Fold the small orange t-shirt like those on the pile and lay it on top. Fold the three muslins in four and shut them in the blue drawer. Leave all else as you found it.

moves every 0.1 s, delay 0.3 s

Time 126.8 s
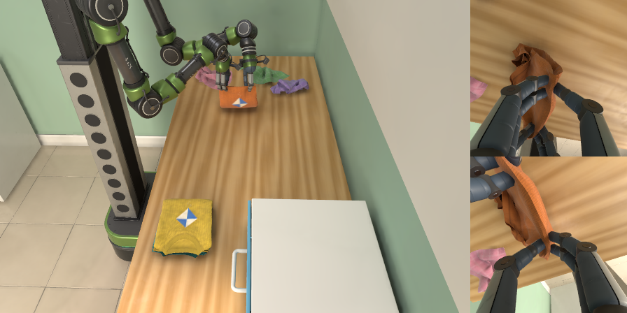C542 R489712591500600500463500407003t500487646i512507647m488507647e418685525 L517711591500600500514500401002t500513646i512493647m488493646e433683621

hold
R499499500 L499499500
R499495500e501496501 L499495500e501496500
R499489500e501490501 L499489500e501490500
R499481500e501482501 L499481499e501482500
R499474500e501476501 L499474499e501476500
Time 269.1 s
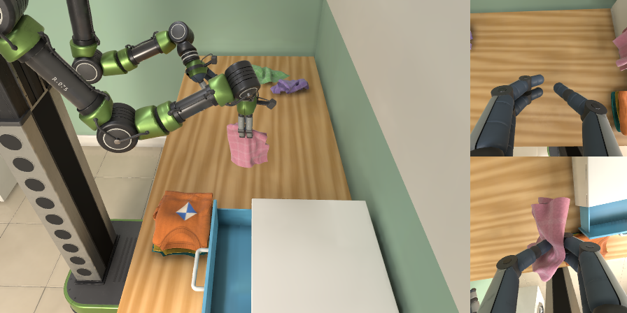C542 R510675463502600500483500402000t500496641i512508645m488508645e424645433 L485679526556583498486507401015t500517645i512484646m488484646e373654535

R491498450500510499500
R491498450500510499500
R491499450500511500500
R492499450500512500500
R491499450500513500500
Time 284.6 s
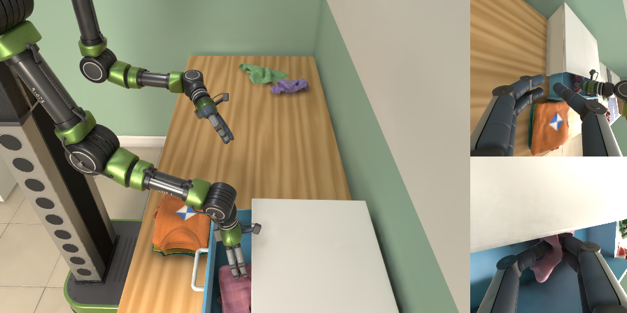C542 R504730378522579442496441419000t500496641i512508645m488508645e411650418 L494690477555563445491439421013t500516645i512485647m488485647e381655538

R502505505506497495500
R502505505507497495500
R503505505507497495500
R503505505507497495500
R503505505508498496500
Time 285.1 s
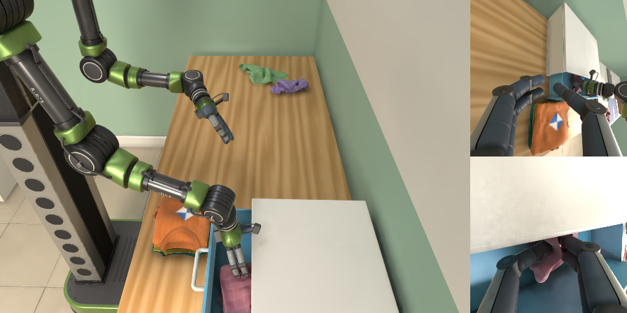C542 R504732379526581447496446416000t500496641i512508645m488508645e411650418 L494690477555563445491439421013t500516645i512485647m488485647e381655538

R502504504507498496500
R502503503506499497500
R501502502504499497500
hold
R500500501
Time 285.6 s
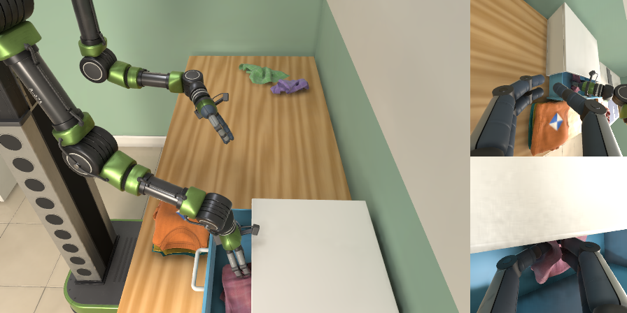C542 R506734382532584456496455411000t500496641i512508645m488508645e410650417 L494690477555563445491439421013t500516645i512485647m488485647e381655538

hold
hold
hold
R499498501500500501500
R498496501499501502500
R497493500497501504500
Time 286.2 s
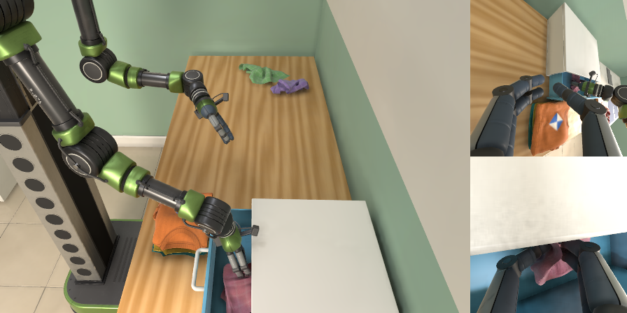C542 R507735382535585460496458409000t500496641i512508645m488508645e410650416 L494690477555563445491439421013t500516645i512485647m488485647e381655538

R496490500495502505500
R496486500494503507500
R495483499493505508500
R495480498494506509500
R495479497496506510500
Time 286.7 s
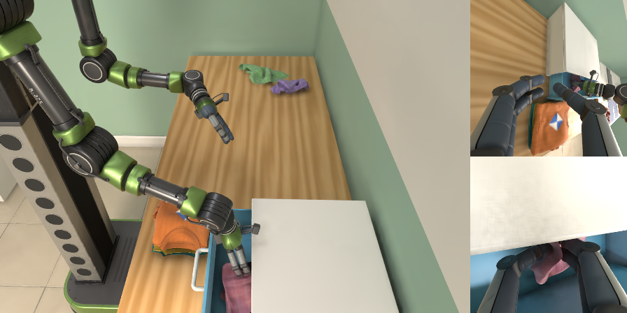C542 R506733382530585456497455411000t500496641i512508645m488508645e411650417 L494690477555563445491439421013t500516645i512485647m488485647e381655538

R495479496498506511500
R496478495498506511500
R496478494499507511500
R496478494499507511500
R497480494500506510500
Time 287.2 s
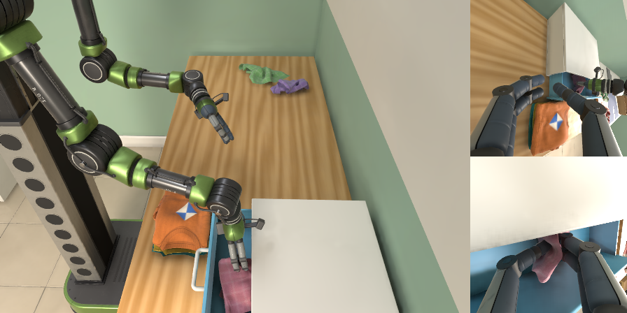C542 R504725381515585449497449414000t500496641i512508645m488508645e413650417 L494690477555563445491439421013t500516645i512485647m488485647e381655538

R498482495500505509500
R499486496500504506500
R499490497500503504500
R499494498
hold
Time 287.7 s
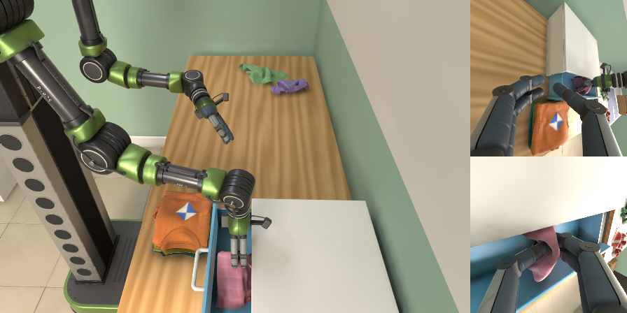C542 R503717378498585448497448415000t500496641i512508645m488508645e420647416 L494690477555563445491439421013t500516645i512485647m488485647e381655538

R498498500500500501500
hold
hold
hold
hold
